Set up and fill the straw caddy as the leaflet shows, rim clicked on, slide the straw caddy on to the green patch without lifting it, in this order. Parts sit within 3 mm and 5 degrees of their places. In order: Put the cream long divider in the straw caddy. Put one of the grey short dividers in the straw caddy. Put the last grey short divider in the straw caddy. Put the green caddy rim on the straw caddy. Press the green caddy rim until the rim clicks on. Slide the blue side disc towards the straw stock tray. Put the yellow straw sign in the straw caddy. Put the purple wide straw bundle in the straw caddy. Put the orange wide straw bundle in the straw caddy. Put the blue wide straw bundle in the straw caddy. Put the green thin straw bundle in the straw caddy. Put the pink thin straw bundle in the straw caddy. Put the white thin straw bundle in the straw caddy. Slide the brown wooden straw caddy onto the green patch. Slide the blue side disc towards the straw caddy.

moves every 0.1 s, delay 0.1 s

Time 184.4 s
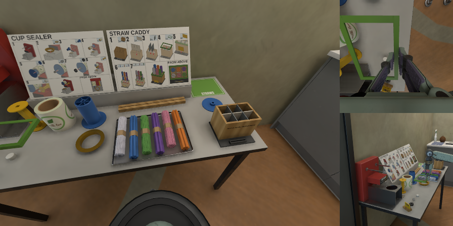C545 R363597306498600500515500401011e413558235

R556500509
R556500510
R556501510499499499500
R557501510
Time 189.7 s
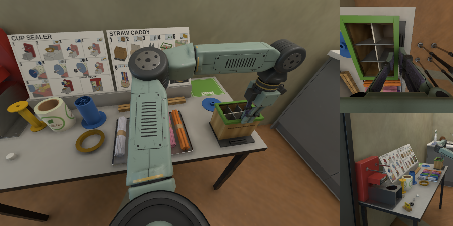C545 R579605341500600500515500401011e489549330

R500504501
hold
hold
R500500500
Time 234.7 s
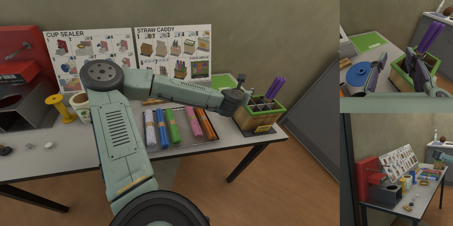C545 R584598375559539571580482443046e460554323

R476509507483491506500e495500497
R477509506483491506500e497502499
R477509507483491506500e500498499
R477509507483491506500e502494499
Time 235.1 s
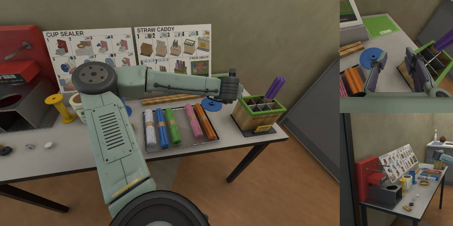C545 R574602378546560566588478459046e457555322

R477508506483490507500
R478508505483491507500e505502503
R478508506483491506500e504512506
R477509506483491506500e506511507
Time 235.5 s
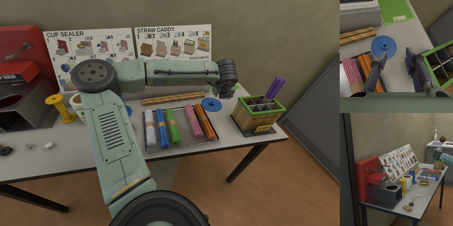C545 R564605380532578554595478476046e458553322

R478508506483491506500
R478508505483490507500
R477509506484490507500
R478509506484491506500
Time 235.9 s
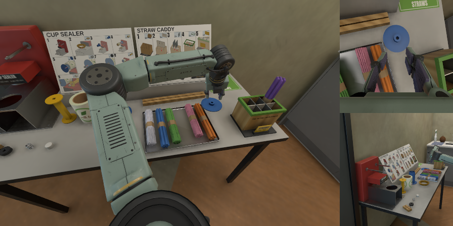C545 R555609383519591536598482494046e461556325

R479510505484491506500
R482512504485492506500
R485515504486493505500e514504507
R487517503487493505500
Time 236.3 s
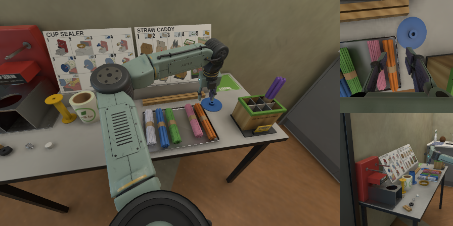C545 R546613385507598516599491509046e465558327

R491519502490494504500
R496519500493496503500
R498513500496498502500
hold
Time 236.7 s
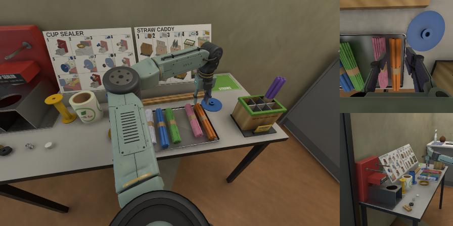C545 R542621385501600501598499518046e470562330

hold
hold
R500509500
R500518500500499500500
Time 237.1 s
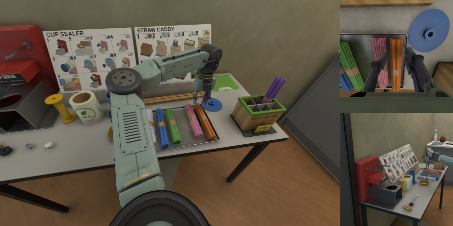C545 R542622385500600500598500519046e471562330

R500521500e499507501
R500518500
R500515500
R500514500
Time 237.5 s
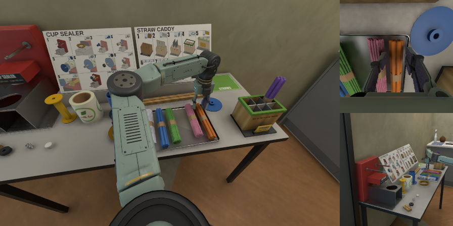C545 R542629385500600500598500519046e470565331

R500509500
hold
hold
R499499500501500500490
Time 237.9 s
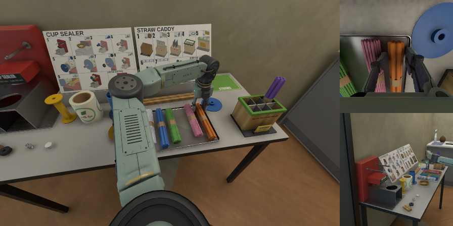C545 R542633385500600500598500519046e470568331

hold
R500500500
hold
R501500500500500500496
